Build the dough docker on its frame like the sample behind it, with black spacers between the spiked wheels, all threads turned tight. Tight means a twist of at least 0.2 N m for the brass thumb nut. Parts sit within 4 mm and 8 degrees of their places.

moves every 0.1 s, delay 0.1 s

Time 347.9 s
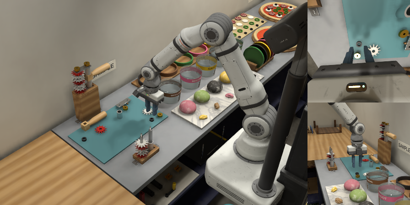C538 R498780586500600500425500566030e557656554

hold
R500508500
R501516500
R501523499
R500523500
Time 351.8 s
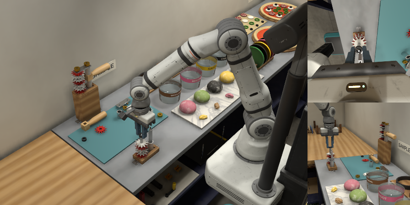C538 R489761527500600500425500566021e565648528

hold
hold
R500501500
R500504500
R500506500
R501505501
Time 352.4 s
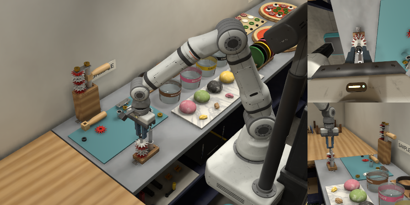C538 R489761527500600500425500566021e564648528

hold
R500500500
hold
R500501500
R500508500
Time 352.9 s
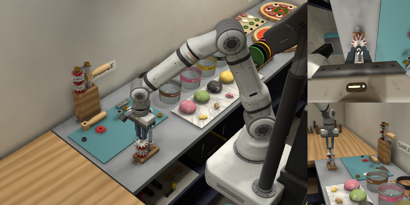C538 R489763527500600500425500566021e564649528

R500515500
R500516500
R500513500500500500510
R501507500
hold
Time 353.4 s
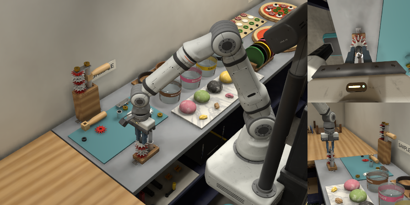C538 R489769527500600500425500566025e560650528

hold
hold
hold
R499488500
R500475501500500500531
R501462507
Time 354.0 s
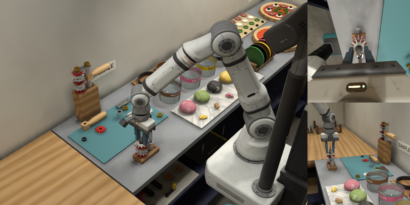C538 R489769527500600500425500566031e561650528

R502459516500499500500
R502472533500497500500
R503491547500494500500
R504508554500494500500
R504517554500495500500
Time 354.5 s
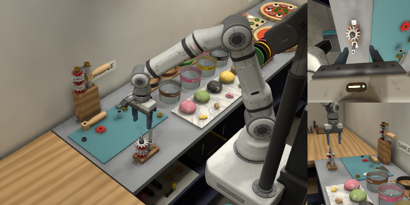C538 R490753539500600500422500562062e569647532

R505521553500495500500
R505524553501495500500
R504524553501495500500
R504524552501495500500
R504524552500495500500
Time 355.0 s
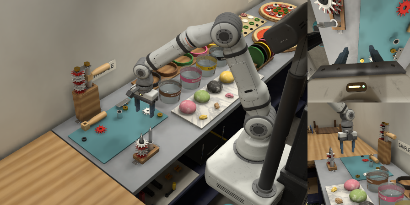C538 R491764567500600500417500555062e562650542

R504524551500495500500
R504524551501495500500
R504523549501495500500
R504518541501496500500
R503513529500497500500
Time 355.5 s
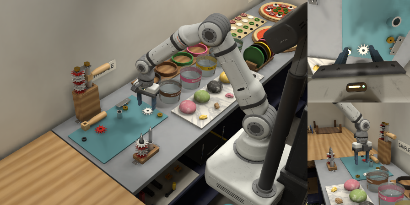C538 R493776593500600500412500547062e555658557

R501507515
R500502505
hold
hold
hold
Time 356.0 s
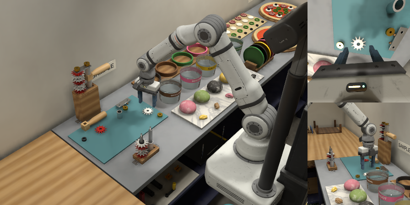C538 R494780601500600499411500545062e553661562

R501508499
R501517499
R501524499
R500524500
R500519500
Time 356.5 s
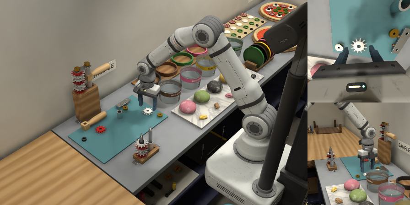C538 R494785601500600500411501545062e551664564

R500512500
R500505500
hold
hold
R500500500500500500486
hold
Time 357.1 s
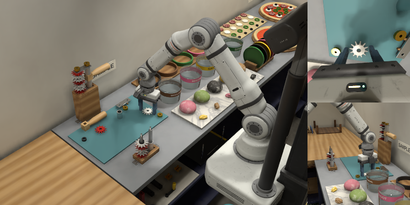C538 R494791601500600500411500545062e548666565

hold
hold
hold
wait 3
R500488498
R500476493
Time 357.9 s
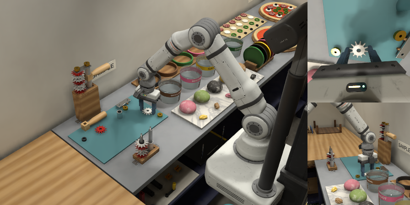C538 R494791601500600500411500545054e548666565

R499467478501502500500
R498467464500504500500
R496468454500505500500
R496471450500505500500
R496472449500505500500
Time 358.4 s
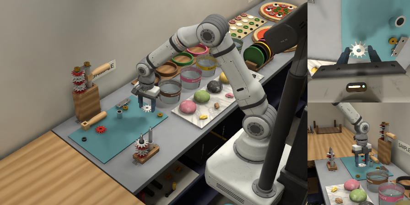C538 R493777588500600500413500549054e555657555

R495473449499505500500
R496473449499505500500
R496473449499505500500
R496473448500505500500
R495474448500505499500
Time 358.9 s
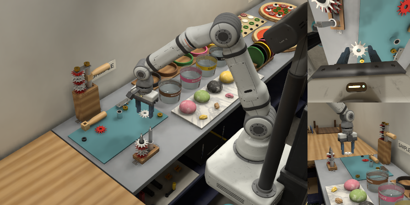C538 R491764564500600500417499556054e564649540

R495478447499505499500
R495483447499505500500
R496491451499505500500
R496498458500505500500
R497508472
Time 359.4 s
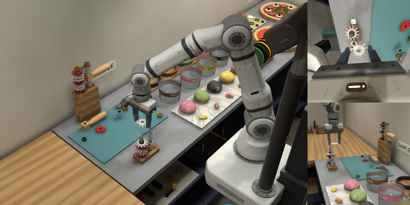C538 R490753537500600500422500563054e569646530

R499515485
R500518495
R500517499
R500512500
hold
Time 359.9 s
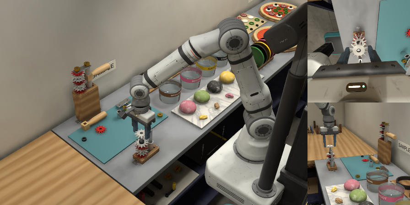C538 R489760527500600500425500566054e565648527

hold
hold
hold
R499501501
R500504501
R500506500
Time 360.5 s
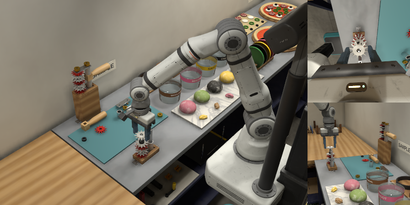C538 R489761527500600500425500566054e564648527

R500505500
hold
hold
hold
R500505500
R500510500
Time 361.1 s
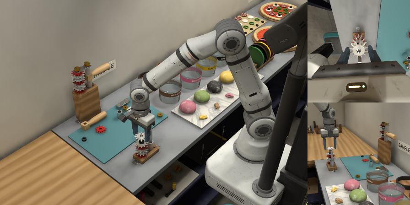C538 R489763527500600500425500566054e563649528

R500512500
R501509500500500500510
R501505500
hold
hold
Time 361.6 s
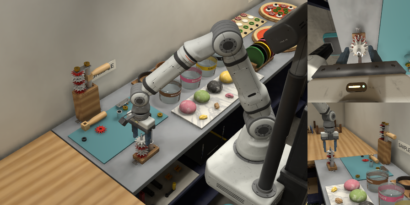C538 R489767527500600500425500566061e561650528

hold
hold
R500489500
R499477500500500500466
R493465503
R484463506
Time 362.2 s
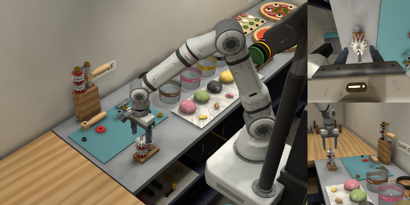C538 R488761527500600500425500566063e563649528

R469479512
R458499517
R452515519
R453520519
R454522518500500501500
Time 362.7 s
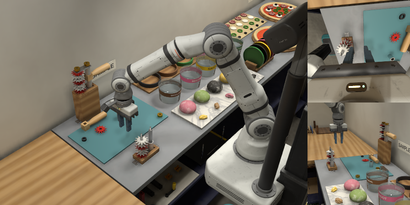C538 R470757534501600500425500566030e554654530

R454523518
R454524518
R454523519
R454523518
R454523518
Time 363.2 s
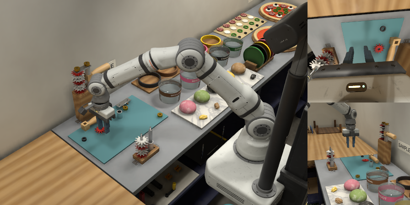C538 R447768543500600500425500566030e533670535

R455523518
R457521517
R465517514
R475513510
R487506505
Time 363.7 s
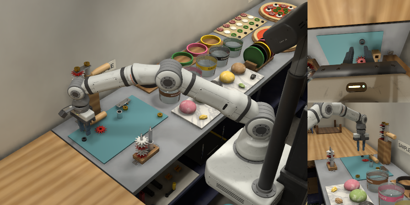C538 R427778551501600500425500566030e516695539

hold
hold
hold
R501508501
R501517501
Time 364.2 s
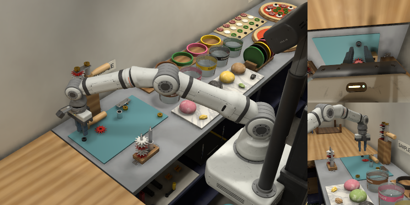C538 R424780552500600500425500566030e514700540

R501523501
R501523500
R501518500
R501511500
R500505500
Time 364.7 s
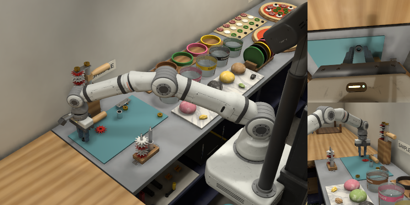C538 R424790552500600500425500566030e512704540

hold
hold
R500499499500500500486
hold
hold
hold
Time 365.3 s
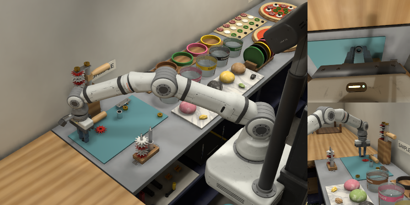C538 R424791552500600500425500566025e512704540

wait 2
R502489500
R506479498
R518470493
R532470487
R542471483
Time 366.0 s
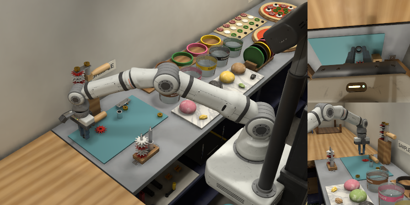C538 R427784551500600500425500566020e515697540

R546474482
R547477481
R546477481
R547477481
R547477481
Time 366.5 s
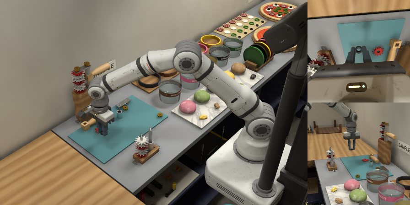C538 R447772543499600500425499566020e533671535

R546477481
R546477481
R546477482
R546478482
R541481483
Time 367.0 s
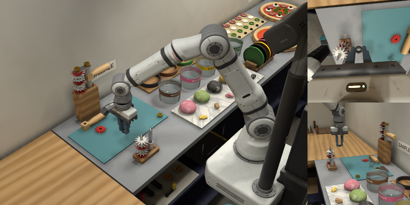C538 R471761534499600500425499566020e554654530

R534487486
R522499491
R511509495
R504516498
R501517499
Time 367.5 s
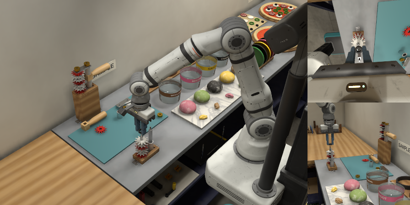C538 R489756527500600500425500566020e567647528

R500511500
hold
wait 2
R500500500
R500501501
R500504501
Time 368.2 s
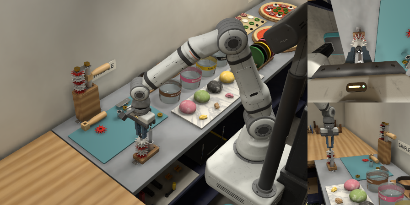C538 R489761527500600500425500566020e565648528

R500506500
R500505500
hold
R501500500
hold
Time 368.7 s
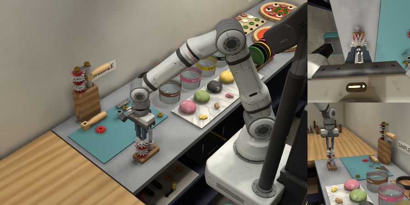C538 R489763527500600500425500566020e563649528

hold
hold
R500505500
R500509500500500500511
R500508500
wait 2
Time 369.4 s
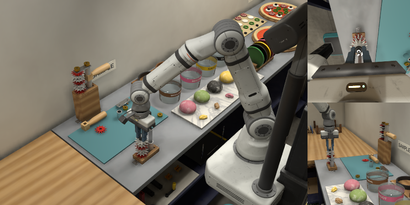C538 R489765527500600500425500566020e562649528

hold
hold
hold
hold
R500489500
R498477501500500500531
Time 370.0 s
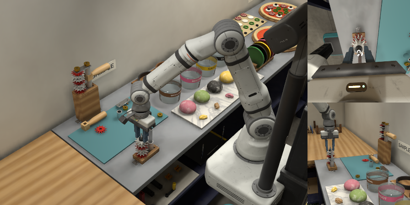C538 R489765527500600500425500566031e562649528

R490469509500498500500
R480472518500497500500
R469489527500495500500
R463508532500494500500
R461521534500494500500
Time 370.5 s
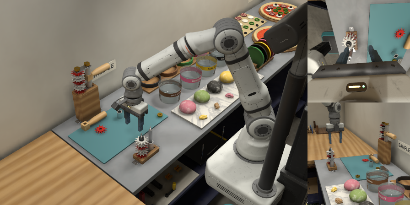C538 R480754535500600500421500562062e562649530

R461525534500495500500
R463526533500495500500
R463526533500495500500
R462526533500494501500
R462526533500494501500
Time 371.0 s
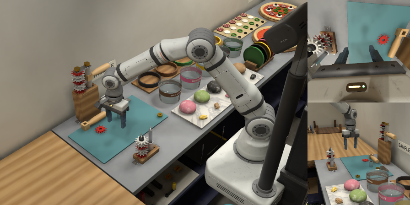C538 R460767552501600499416501554062e542663538

R463526533501494501500
R464525532501495501500
R471520526500496501500
R479514518500497501500
R489507509
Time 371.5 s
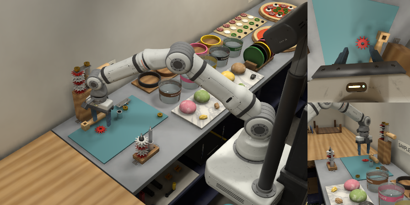C538 R444778566500600500411501546062e526681547

hold
hold
R501499500500500500500
hold
hold
R500508499
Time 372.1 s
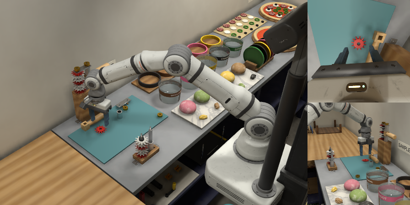C538 R441780568500600500411500545062e524685548

R500517499
R500524499
R499523499
R500518499
R500512500
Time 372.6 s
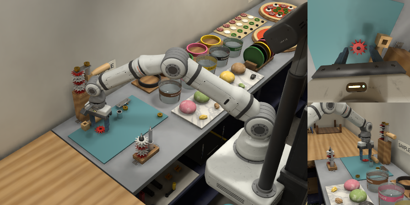C538 R441788568500600500411500545062e522688548

hold
R501501500
R500500500500500500486
hold
hold
hold
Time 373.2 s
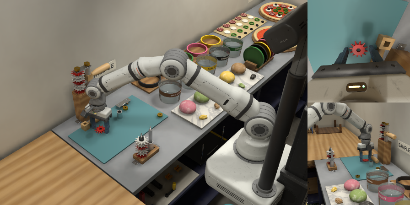C538 R440791568500600500411500545062e521690549

hold
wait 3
R502488498
R506476495
R517465486500502500500
R528464476500504500500
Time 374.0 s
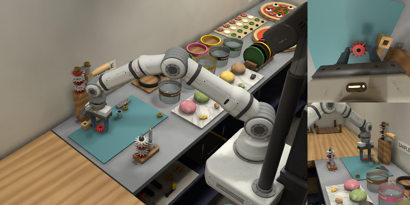C538 R441787567500600500411500545054e522687548

R535465469500506500500
R538468467500506499500
R539470467500506499500
R539470467500506499500
R539469466500506499500
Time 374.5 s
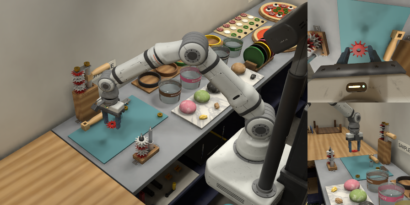C538 R458770553500600500415499553054e539666539

R539470466500506499500
R539471466500505500500
R539474465499505500500
R538481467499506499500
R534492471500506499500
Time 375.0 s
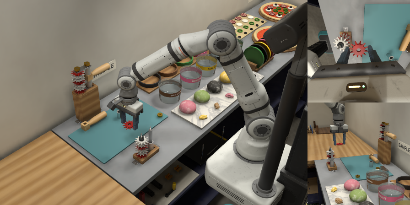C538 R479755536499600500421499561054e560651531

R522504480500504499500
R512513489
R503519497
R501519499
R500512500
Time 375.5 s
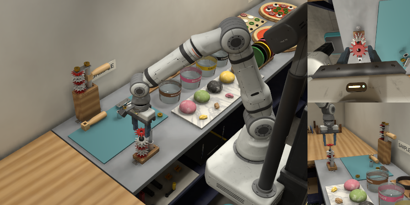C538 R489758527500600500425500566054e566647528

hold
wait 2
R500500500
R500501500
R500504500
R500506500
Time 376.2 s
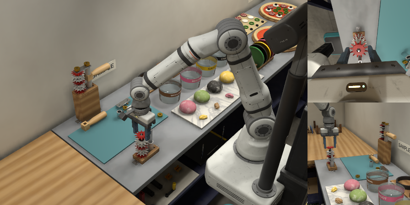C538 R489761527500600500424500566054e564648528

R500505500
hold
hold
hold
R500498500
R500497500
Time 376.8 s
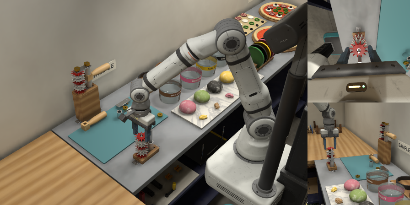C538 R489763527500600500424500566054e563649528

R500499500
R500504500500500500510
hold
hold
hold
